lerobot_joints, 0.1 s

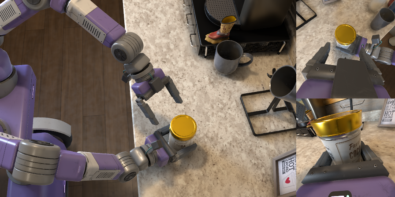R joints 24 51 10 96 126 44 4, 675 -184 43, 89 44 -14, 44 -90 0, 81. L joints -15 49 18 73 -21 29 -16, 616 -140 149, 45 -54 -71, -77 -64 0, 94. Torso joints 195. Camera 511 -663 1099, 5 51 -86, 100 -9 0
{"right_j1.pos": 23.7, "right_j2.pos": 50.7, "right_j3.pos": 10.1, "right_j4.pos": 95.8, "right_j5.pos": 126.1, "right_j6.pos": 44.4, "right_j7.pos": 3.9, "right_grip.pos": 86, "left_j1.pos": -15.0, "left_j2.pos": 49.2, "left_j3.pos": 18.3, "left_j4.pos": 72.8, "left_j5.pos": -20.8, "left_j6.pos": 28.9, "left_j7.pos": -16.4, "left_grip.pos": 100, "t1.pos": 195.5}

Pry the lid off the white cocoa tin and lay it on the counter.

{"right_j1.pos": 23.7, "right_j2.pos": 50.7, "right_j3.pos": 10.2, "right_j4.pos": 95.7, "right_j5.pos": 126.0, "right_j6.pos": 44.4, "right_j7.pos": 3.9, "right_grip.pos": 75, "left_j1.pos": -16.8, "left_j2.pos": 55.8, "left_j3.pos": 18.1, "left_j4.pos": 63.3, "left_j5.pos": -21.1, "left_j6.pos": 31.6, "left_j7.pos": -17.2, "left_grip.pos": 100, "t1.pos": 195.5}
